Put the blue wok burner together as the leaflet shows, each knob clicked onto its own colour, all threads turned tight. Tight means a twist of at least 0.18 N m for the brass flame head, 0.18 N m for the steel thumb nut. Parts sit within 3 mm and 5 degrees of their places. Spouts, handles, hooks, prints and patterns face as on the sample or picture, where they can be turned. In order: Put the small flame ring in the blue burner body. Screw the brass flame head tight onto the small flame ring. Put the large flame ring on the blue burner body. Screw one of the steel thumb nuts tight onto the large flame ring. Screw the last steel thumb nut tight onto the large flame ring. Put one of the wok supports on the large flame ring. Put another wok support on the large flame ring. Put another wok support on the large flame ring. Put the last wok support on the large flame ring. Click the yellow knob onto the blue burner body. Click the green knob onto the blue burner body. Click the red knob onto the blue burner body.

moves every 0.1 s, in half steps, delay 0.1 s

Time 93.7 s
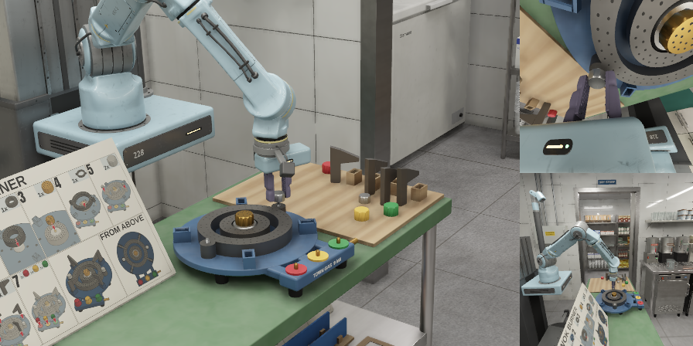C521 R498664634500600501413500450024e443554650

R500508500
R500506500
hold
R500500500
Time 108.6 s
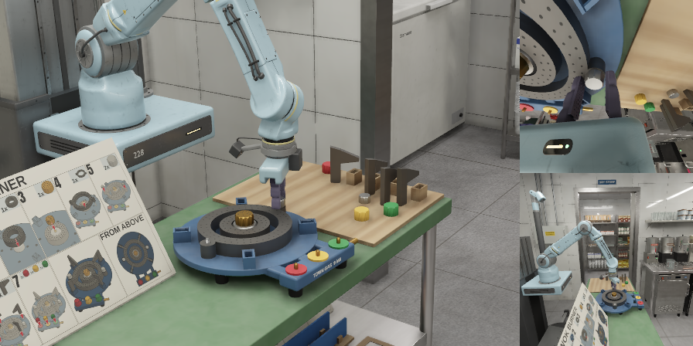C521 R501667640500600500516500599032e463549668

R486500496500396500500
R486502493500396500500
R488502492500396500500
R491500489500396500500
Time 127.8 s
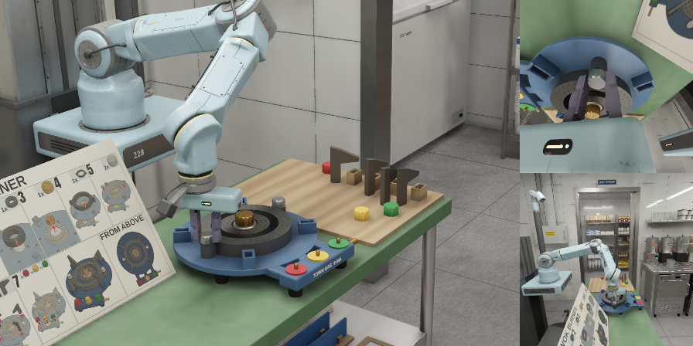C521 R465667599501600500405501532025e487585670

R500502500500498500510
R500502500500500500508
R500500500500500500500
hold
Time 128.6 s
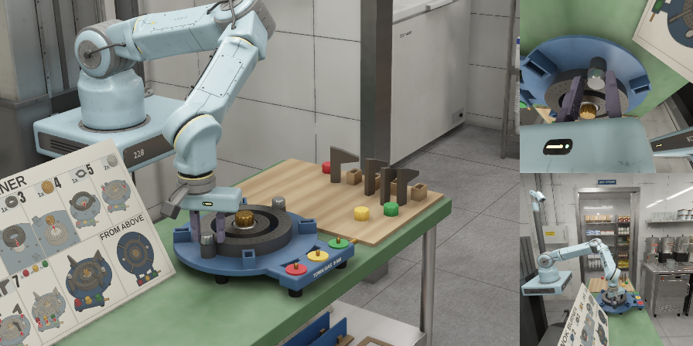C521 R464667598501600500402500518033e486584670

R500498487500402500500
R504498486500396500500
R507500486500394500500
R508500488500396500500e473478481
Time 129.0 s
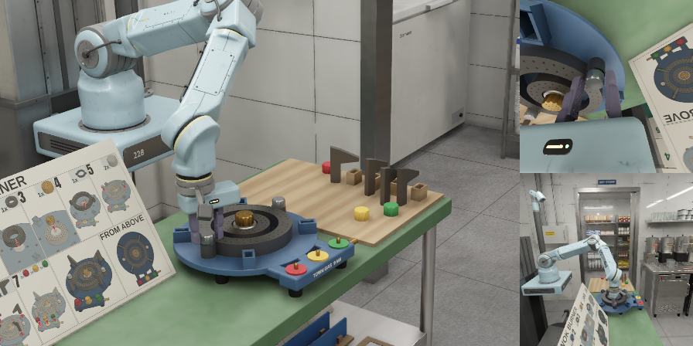C521 R464667595501600500415500447033e480577665

R511500491501398502500
R513500494501394502500
R515500495502394499500
R514500498502396499500
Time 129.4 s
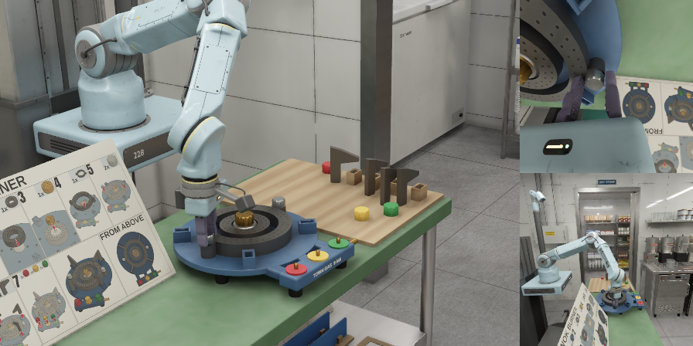C521 R467667594500600500477500403033e474572662

R514500501500396500500
R514500504500398500500
R512500508500396500500
R512500511500394500500
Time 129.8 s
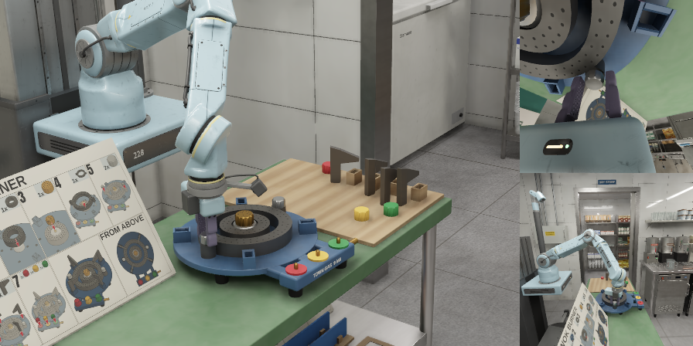C521 R470667594500600500553500415033e468567658

R510498512500398500500
R506500513500398500500
R503500513500396500500
R502500514500394500500
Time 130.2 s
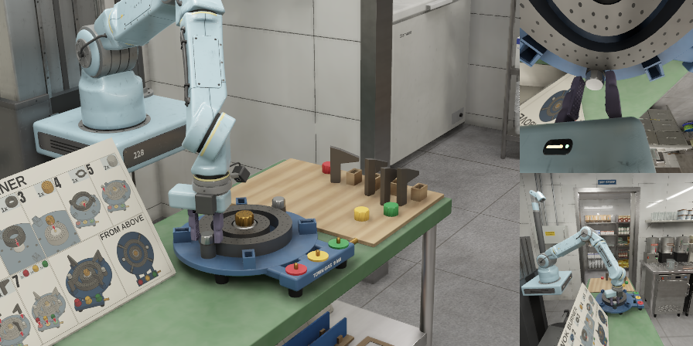C521 R472667597501600500598499478033e461561656

R497500515500398500500
R496500514500396500500
R493498514500396500500
R491500511500396500500
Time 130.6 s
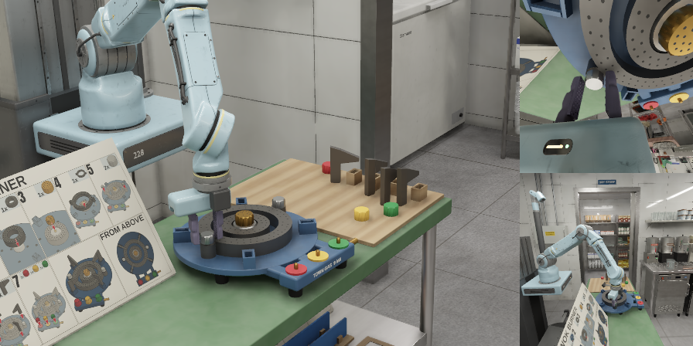C521 R471667600501600500585500553033e453557653

R489500509500398500500
R487500503500410500500
R490500498500430500500
R495500497500460500500
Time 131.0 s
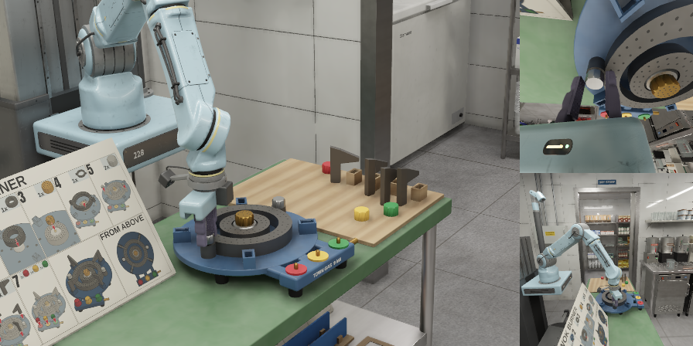C521 R469667601501600500529500596033e444555650

hold
hold
hold
R497502500500500500467
hold
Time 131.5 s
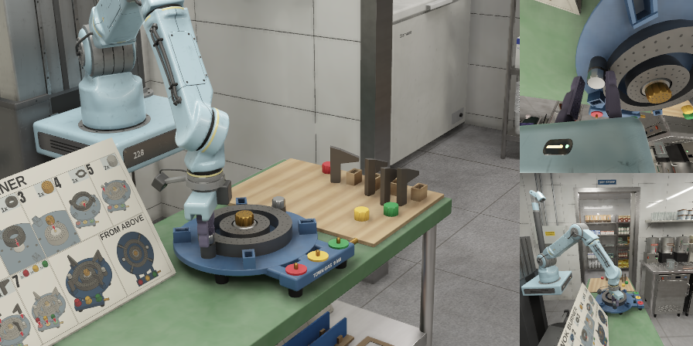C521 R468667601501600500518500598033e442555649

R500500500
hold
hold
hold
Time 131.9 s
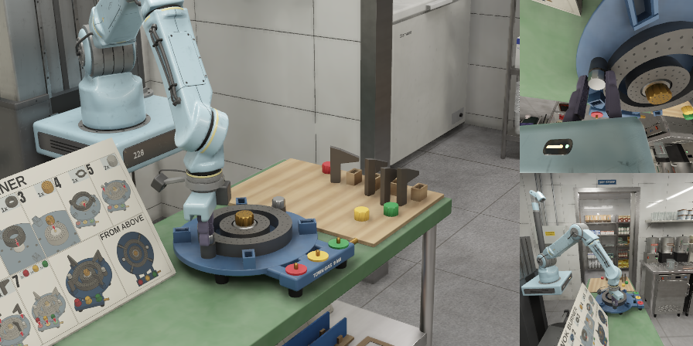C521 R468667601500600500518500598025e441555649

R501500502500506500500
R504500499500530500500
R506500498500556500500
R507500496500580500500
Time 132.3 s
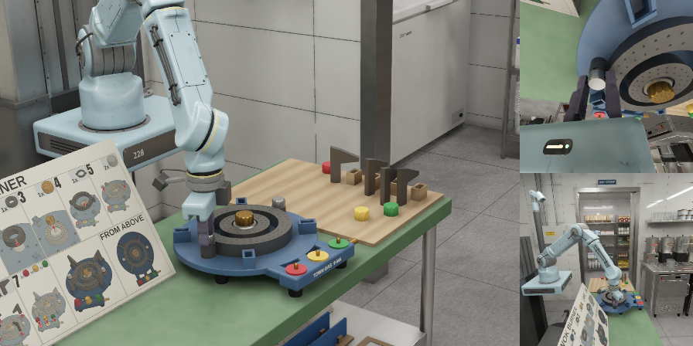C521 R468667600501600500527500596025e442555649

R509500495500596500500
R509500492500604500500
R508500491500604500500
R504500489500606500500e547516518
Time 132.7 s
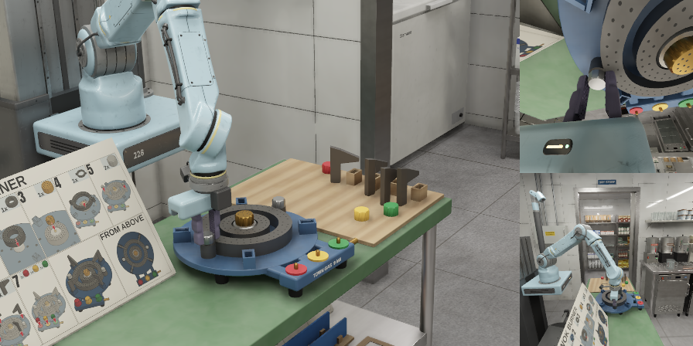C521 R470667599501600500582500558025e450557652

R502500487500606500500
R501500489500606500500
R498500488500604500500
R497500490500604500500
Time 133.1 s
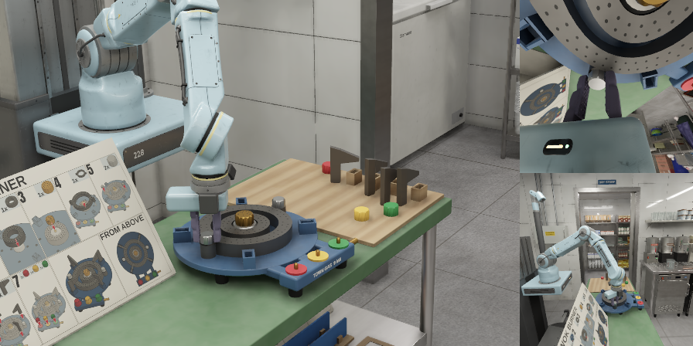C521 R471667597501600500598499483025e459560656

R492500491500606500500
R491500492500606500500
R489500493500606500500
R489500496500602500500
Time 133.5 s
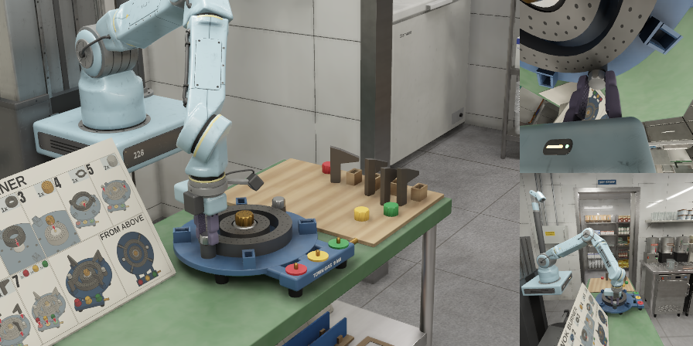C521 R469667595501600500557500418025e467565658

R489500499501602502500
R487500500501604502500
R488500502500604500500
R488500505500606500500
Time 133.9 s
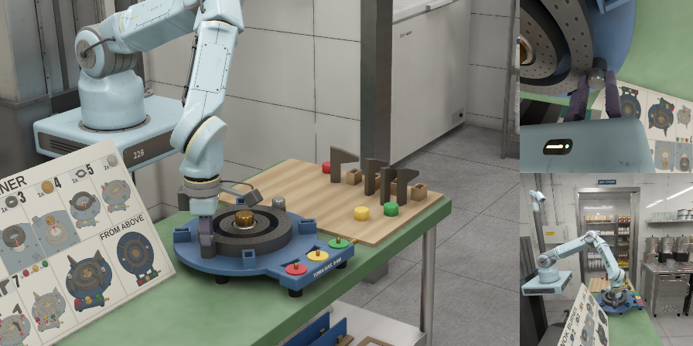C521 R467667595501600500483500402025e473570661

R490500506500604500500
R492500509500604500500
R493500511500604500500
R496500511500606500500
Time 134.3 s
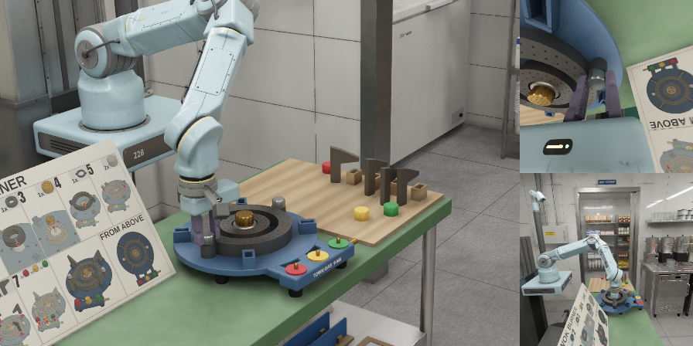C521 R465667596501600500418501443025e480576665

R498500513500604500500
R499500511500588500500e527536519
R501500507500572500500
R501500504500540500500
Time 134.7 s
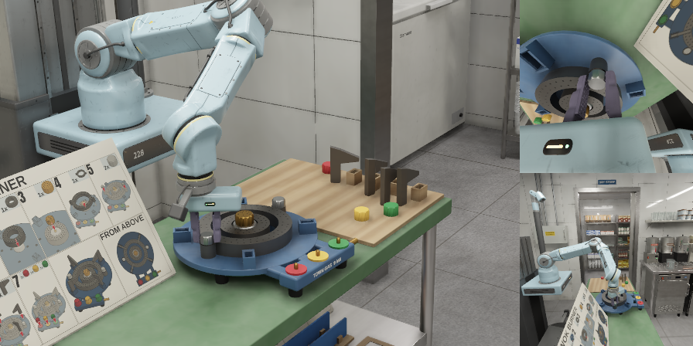C521 R464667598501600500401501514025e486584669

hold
hold
R500500500500500500510
R500500500500500500508
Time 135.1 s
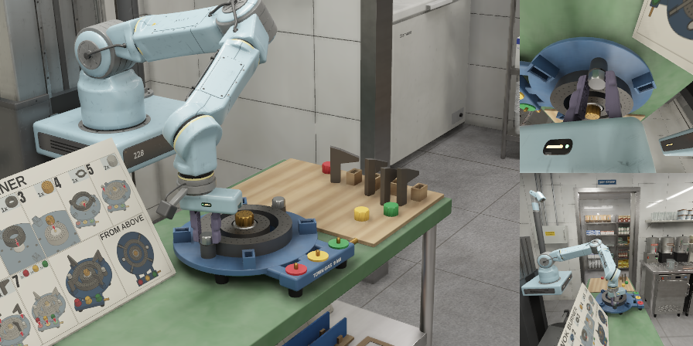C521 R465668598501600500405501531025e487586670

hold
hold
R500500500500496500500
R496500498500472500500
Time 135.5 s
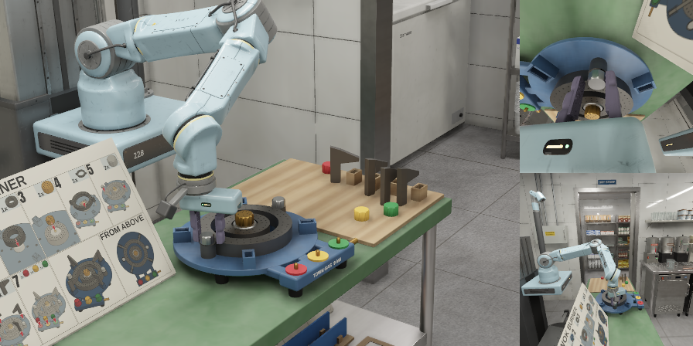C521 R464668598501600500405501531033e487586670

R493500495500444500500
R494498490500418500500
R500498487500402500500
R504500486500396500500
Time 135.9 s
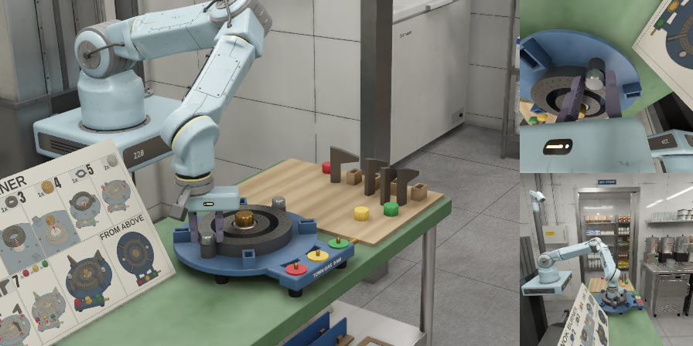C521 R464667597501600500400501494033e484581668

R507500486500394500500
R508500488500396500500
R511500491500396500500
R515500493500394500500
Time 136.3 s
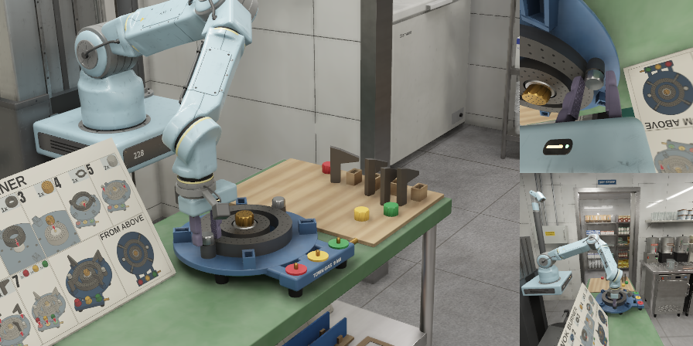C521 R465667595501600500433501425033e477574663

R515498495500396500500
R514498498500396500500
R514500501500396500500
R514500504501396502500
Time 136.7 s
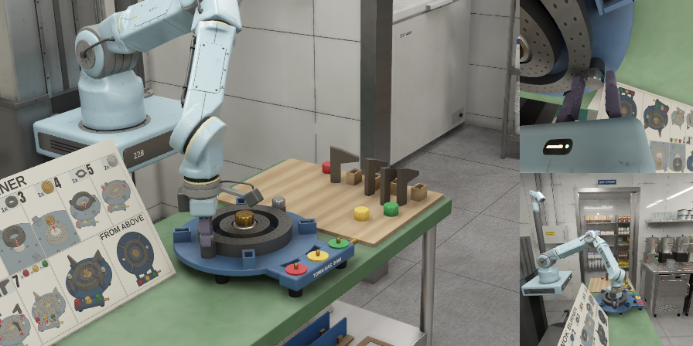C521 R468667594501600500507500400033e470569660

R512500508501396502500e479482491
R512500511500396500500
R510500512500396500500
R506500513500396500500
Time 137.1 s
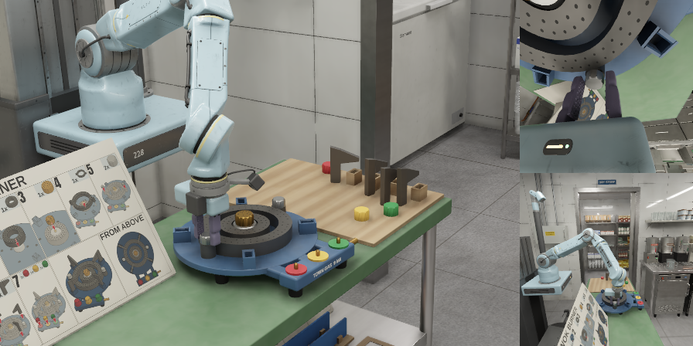C521 R471667595500600500575500434033e465564657

R503500513500396500500
R502500514500394500500
R499500514500396500500
R495500515500396500500
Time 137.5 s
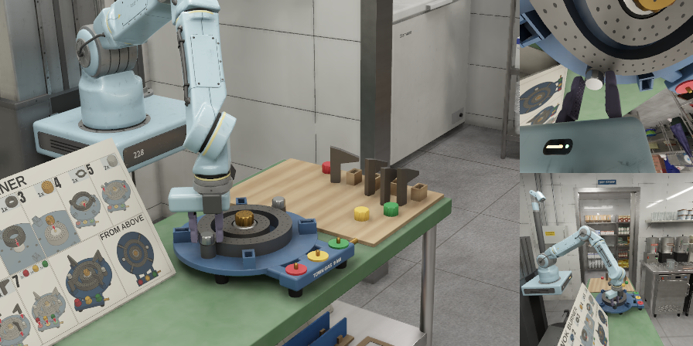C521 R472667598500600500600500507033e458559655

R492498512500396500500
R491500511500396500500
R489500509500400500500
R488500505500412500500
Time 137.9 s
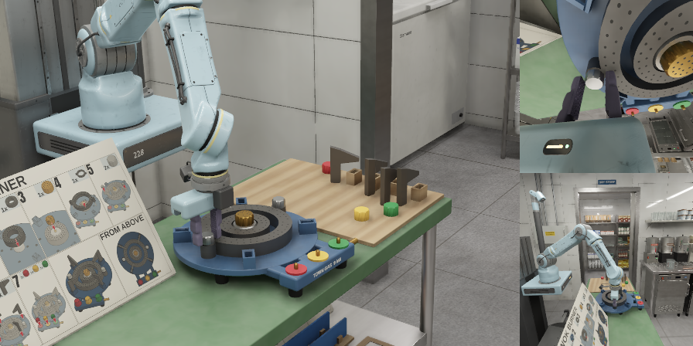C521 R470667601500600500565500576033e449556652

R489500499500428500500
R492502497500458500500
R497500497
hold
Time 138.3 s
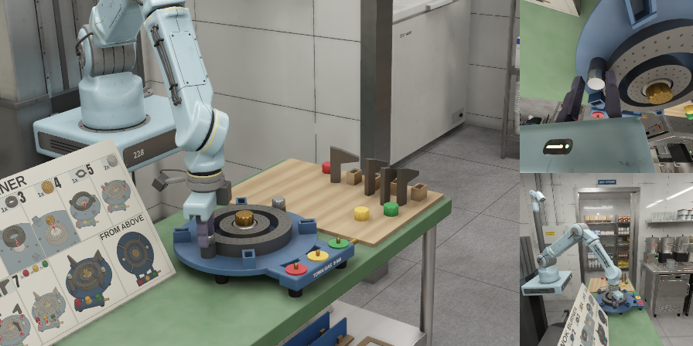C521 R468667601500600500519500598033e442555649

hold
R500500500
R500500500500500500467
hold
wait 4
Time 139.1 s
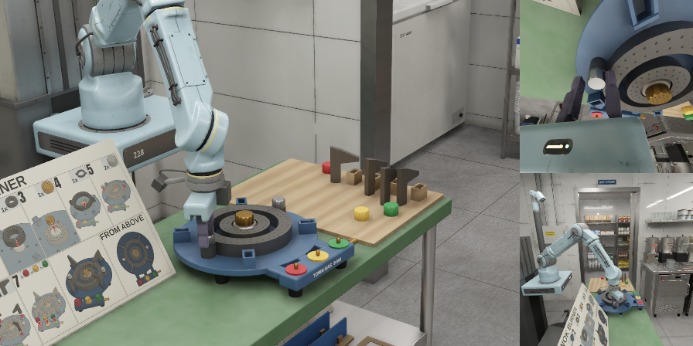C521 R468667601500600500518500598033e442555649

hold
hold
hold
hold
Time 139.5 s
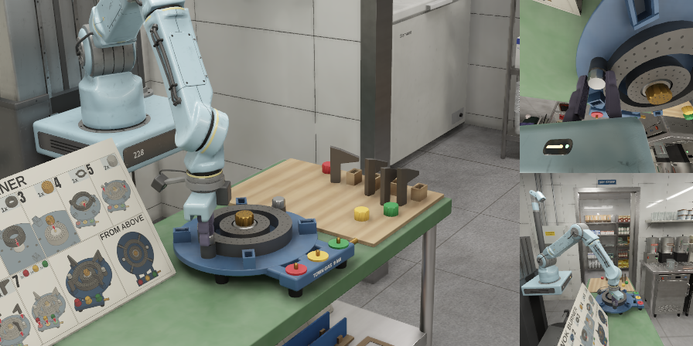C521 R468667601501600500518500598025e442555649

R501500502500508500500
R503500500500532500500
R506500498500558500500
R507500496500584500500
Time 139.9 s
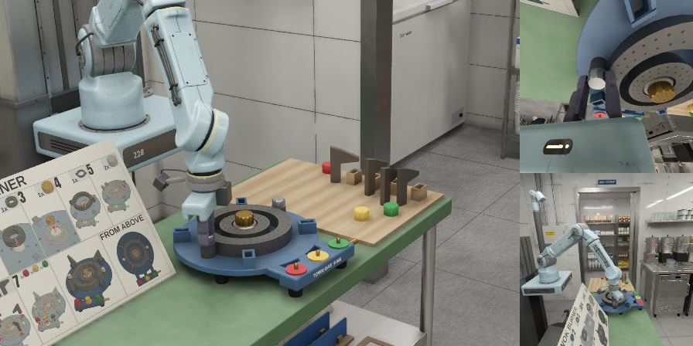C521 R468667600501600500528500596025e443555649

R509500495500598500500
R508500494501604502500
R506500492501604502500
R505500490500604500500
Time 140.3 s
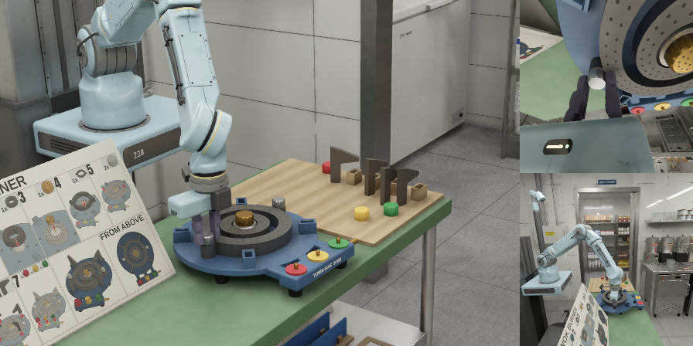C521 R470667599500600500583500556025e451557652

R502500490500604500500
R499500490500606500500
R497500490500604500500
R495500491500604500500e540524516
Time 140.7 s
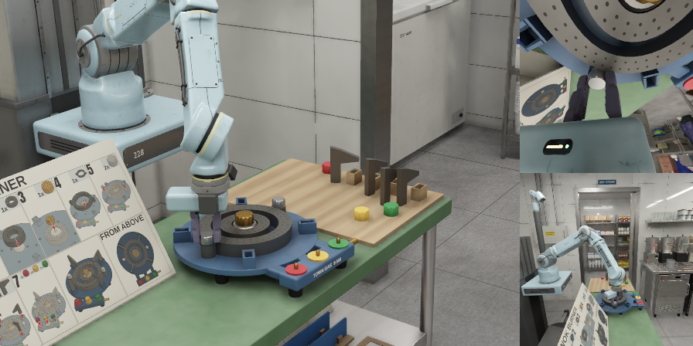C521 R471667597500600500598500481025e459560655

R494500492500604500500
R492500494500604500500
R490500495500604500500
R489500496500602500500
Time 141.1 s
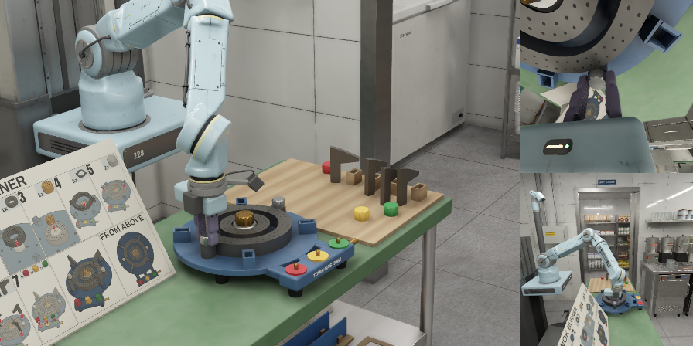C521 R469667595501600500555500416025e467565658

R489500499500606500500
R490500501501606502500
R490500503501604502500
R490500506500604500500
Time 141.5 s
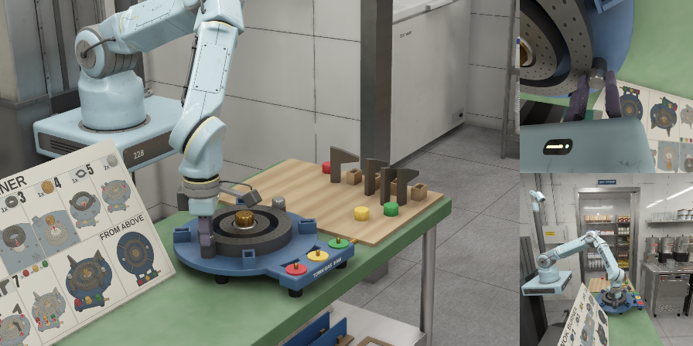C521 R467667595501600500480501402025e474571661

R491500508500606500500
R492500509500604500500
R495500510500604500500
R496500511500606500500
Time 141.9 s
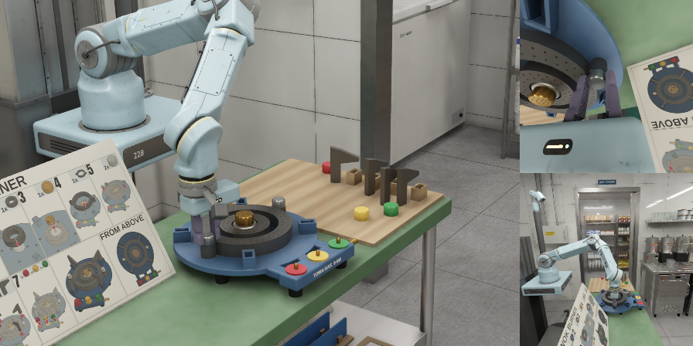C521 R465667596501600500417501444025e480577665

R499500511500600500500
R501500510500586500500
R501500507500570500500
R501500504500538500500
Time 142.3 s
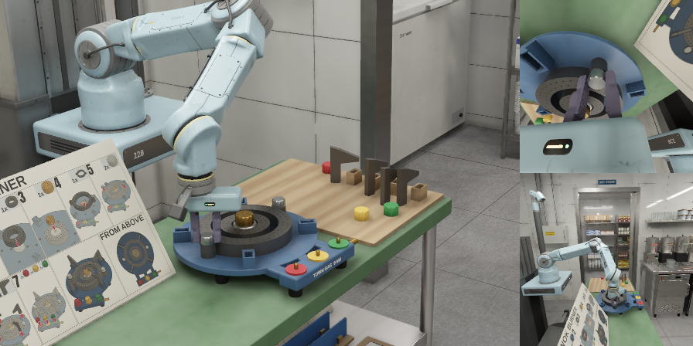C521 R464668598501600500401501515025e486583669

hold
hold
R500500500500500500510
R500500500500500500508
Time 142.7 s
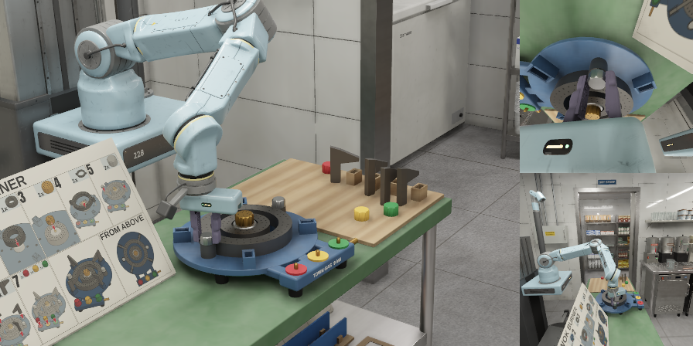C521 R465668599501600500405501531025e487585670

hold
hold
R500500500500494500500
R496500498500470500500e496496495
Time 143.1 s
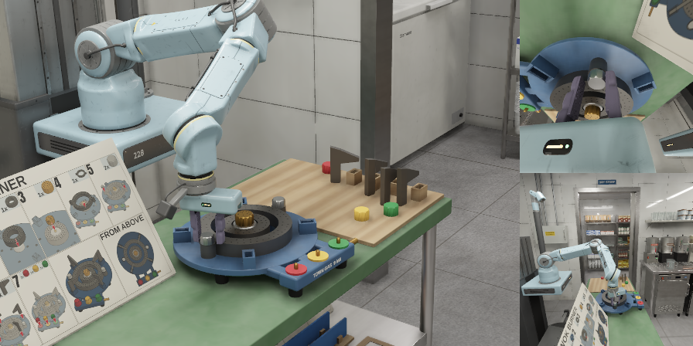C521 R464668599501600500405501531033e487585670

R492500494500442500500
R494500490500418500500
R500500487500406500500
R504500486500400500500
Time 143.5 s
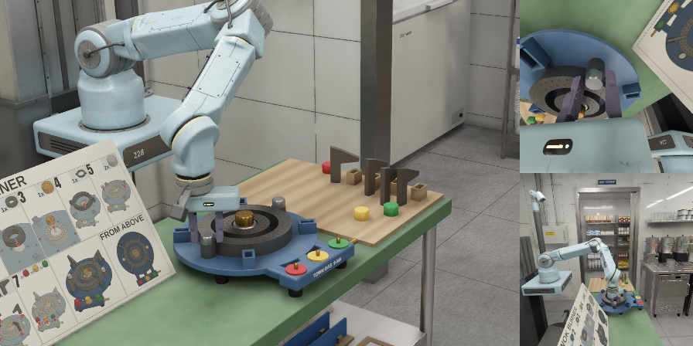C521 R463668597501600500400501492033e484582668

R507498486500396500500
R508498488500398500500
R511500491500400500500
R513500494500400500500
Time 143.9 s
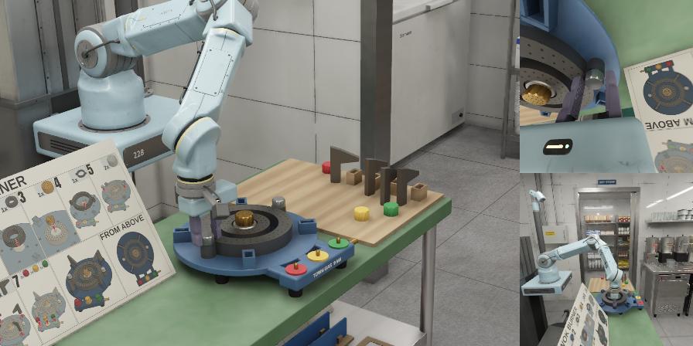C521 R465668595501600500433501426033e478575663

R513500497500400500500
R514500498501398502500
R516500500501398502500
R514500504500396500500
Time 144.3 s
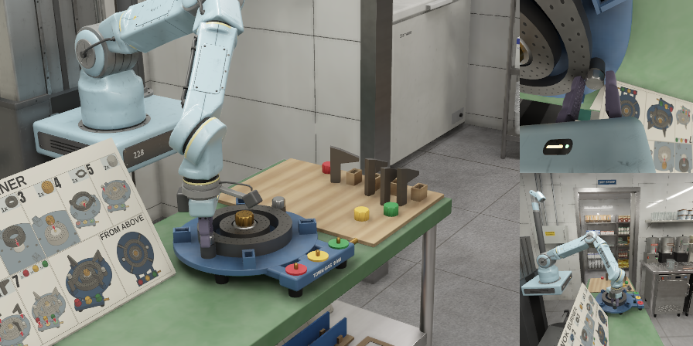C521 R468667594500600500502500400033e472570660

R512498505500400500500
R511500509500400500500
R509500511500400500500
R506500513500398500500
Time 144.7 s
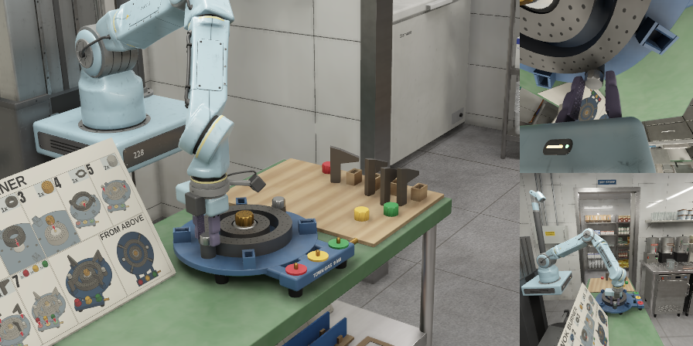C521 R471667595500600500571500430033e465564657

R506500513500398500500
R505500515501398502500
R499500514501398502500
R496500514500400500500
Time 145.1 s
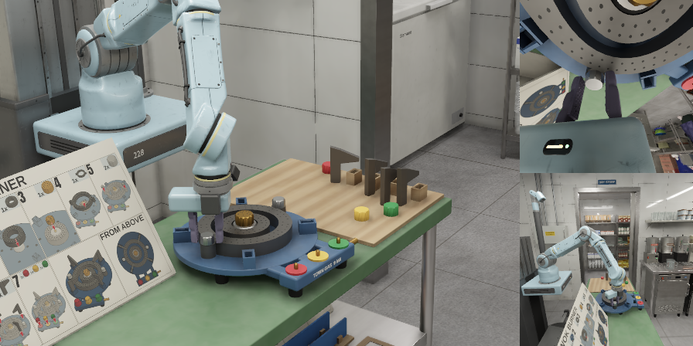C521 R472667598500600500600500499033e458560655

R493500511502404499500
R491500508500416500500
R490500503500434500500
R496498501500462500500
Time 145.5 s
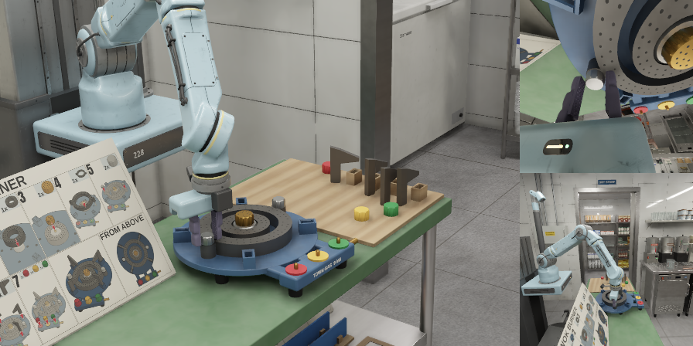C521 R470667600500600500577500564033e450557652

R497500500
hold
hold
R500500500500502500467
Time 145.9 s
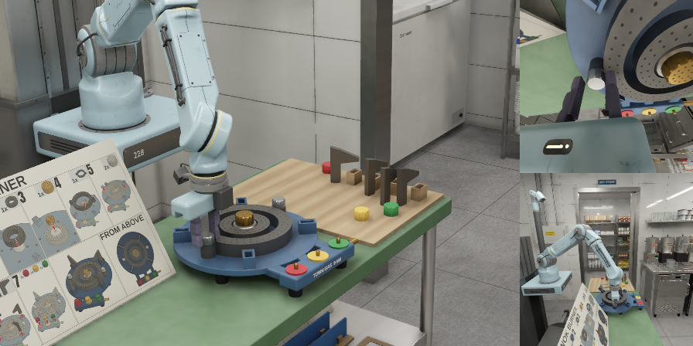C521 R470667600500600500565500576033e448556651

hold
hold
hold
hold
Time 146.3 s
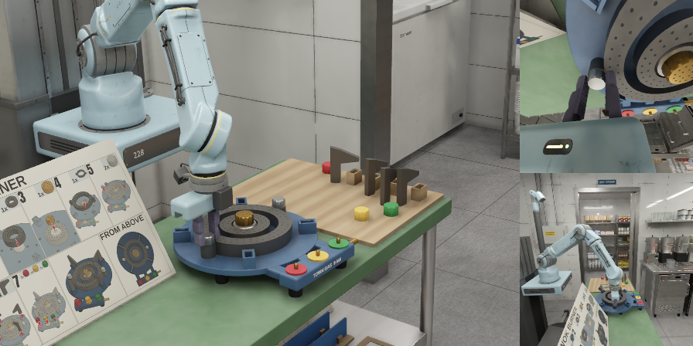C521 R470667600500600500565500576026e448556651

hold
R502500499500506500500e508502503
R503500497500530500500e518504509
R505500496500556500500
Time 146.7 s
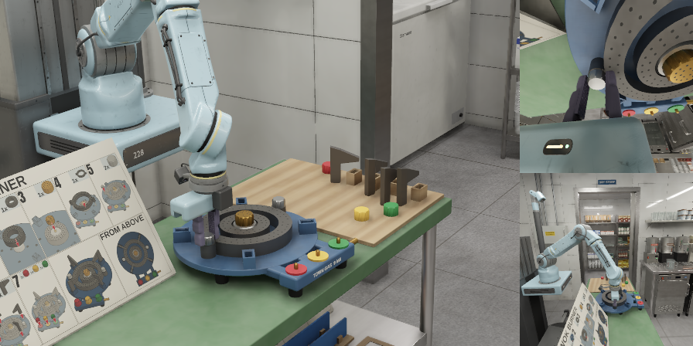C521 R470667600500600500569500573025e449556651

R505500493500580500500
R505500490500594500500
R502500490500600500500
R501500489500600500500
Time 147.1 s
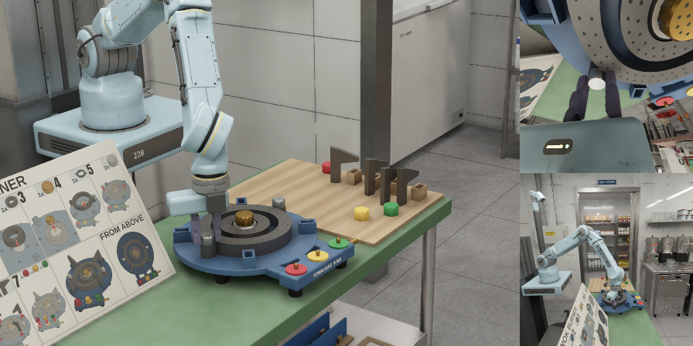C521 R471667598500600500598500519025e455559654

R499500490500600500500
R497500490500600500500
R495500491500600500500
R492500491500602500500
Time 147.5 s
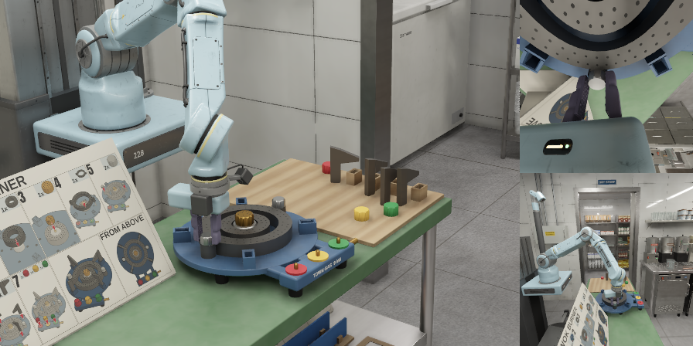C521 R470667596501600500585500447025e462562657

R492500494500602500500
R488500495500606500500
R487502498500606500500
R489502499500600500500
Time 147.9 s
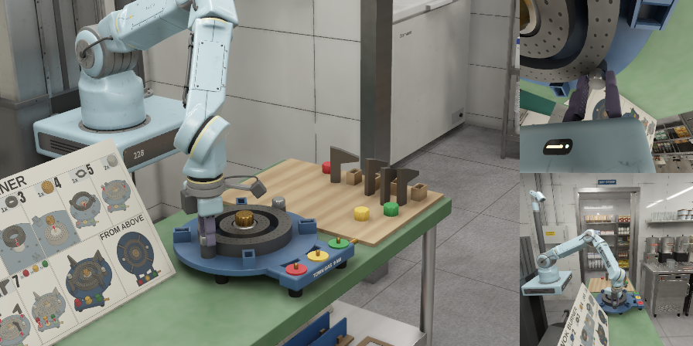C521 R469667595501600500526500403025e469567659

R488502502501592502500
R490502503500578500500
R493502504500564500500
R495502504500552500500
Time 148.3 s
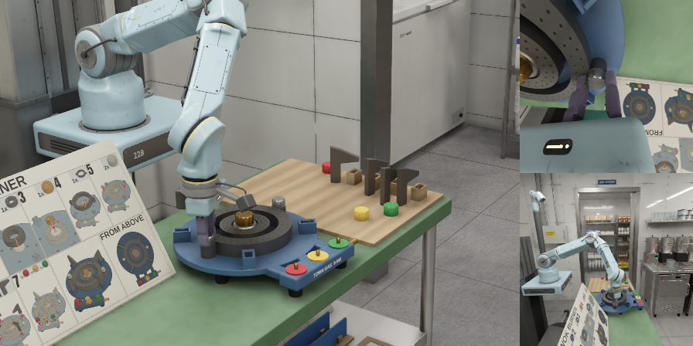C521 R467667595501600500465500406026e474571662

R495502504500542500500
R495502504500532500500
R498502501501518502500
hold
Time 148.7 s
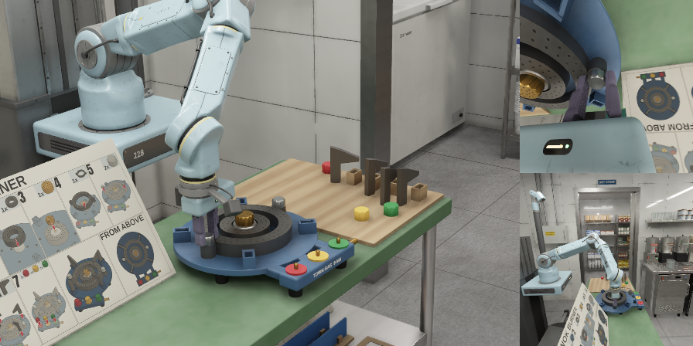C521 R466667595501600500440501420025e477574663

R500502500500500500500
hold
hold
R497502503500544500500e518520509
R495502507500586500500
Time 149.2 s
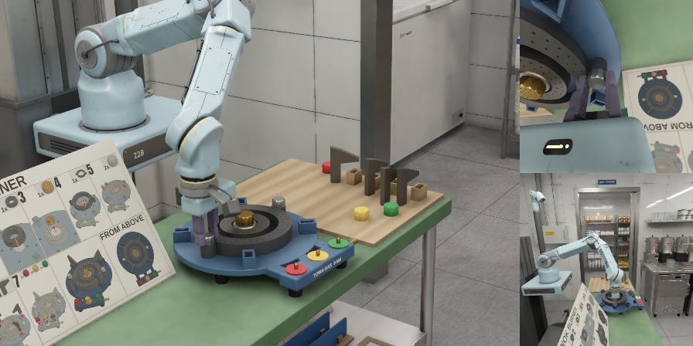C521 R466667595501600500436501423025e477574663

R495502510500598500500
R498502510500588500500
R500502506500554500500
R500502503500520500500
